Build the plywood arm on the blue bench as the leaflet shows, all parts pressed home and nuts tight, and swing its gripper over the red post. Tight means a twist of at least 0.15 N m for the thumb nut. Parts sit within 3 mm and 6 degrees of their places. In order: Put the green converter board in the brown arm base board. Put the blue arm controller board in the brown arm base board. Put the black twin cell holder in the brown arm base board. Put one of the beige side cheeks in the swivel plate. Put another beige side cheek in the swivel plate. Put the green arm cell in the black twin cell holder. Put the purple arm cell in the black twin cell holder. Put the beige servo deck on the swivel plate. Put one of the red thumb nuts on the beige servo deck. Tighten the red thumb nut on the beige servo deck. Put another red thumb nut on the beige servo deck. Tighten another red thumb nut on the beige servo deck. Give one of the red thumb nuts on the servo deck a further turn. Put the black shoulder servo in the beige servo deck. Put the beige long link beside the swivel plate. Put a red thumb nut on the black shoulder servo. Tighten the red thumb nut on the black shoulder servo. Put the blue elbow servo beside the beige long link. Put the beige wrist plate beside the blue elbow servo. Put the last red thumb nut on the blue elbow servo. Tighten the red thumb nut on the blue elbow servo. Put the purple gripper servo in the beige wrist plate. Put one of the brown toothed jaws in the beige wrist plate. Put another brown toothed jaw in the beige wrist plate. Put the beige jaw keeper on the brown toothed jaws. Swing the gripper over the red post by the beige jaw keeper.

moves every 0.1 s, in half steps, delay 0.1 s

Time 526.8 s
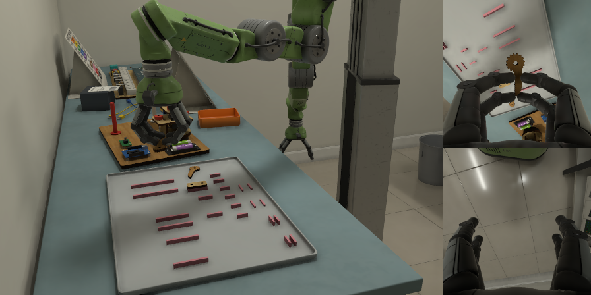C521 R580698730500600500400500495126t518426647i518574647m482574647r482426647e573590668 L466581481499600500401499517007t519512630i518489630m482490630r482508630e523538530

L436468594500486500500
L428490608500484500500
L430496611502486501500
L438498615501486503500
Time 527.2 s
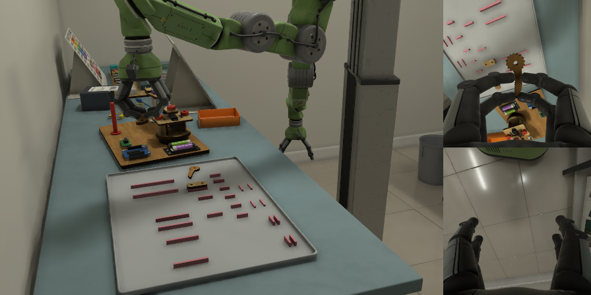C521 R580698730500600500400500495126t518426647i518574647m482574647r482426647e573590668 L452575501499600499400499507007t519512630i518489630m482490630r482508630e518534538

L445498618501488503500
L452498621501488503500
L459498622501488503500
L464498624501490503500e485498553
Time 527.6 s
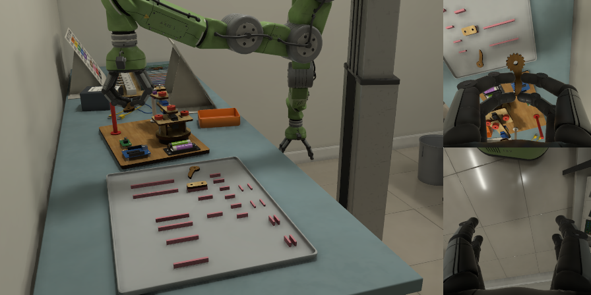C521 R580698730500600500400500495126t518426647i518574647m482574647r482426647e573590668 L440575526498600499400498498007t519512630i518489630m482490630r482508630e512536548

L470498625502490501500e487492553
L479498626501488503500e489500554
L487498628501488503500e491508555
L493498628501490503500e495502555
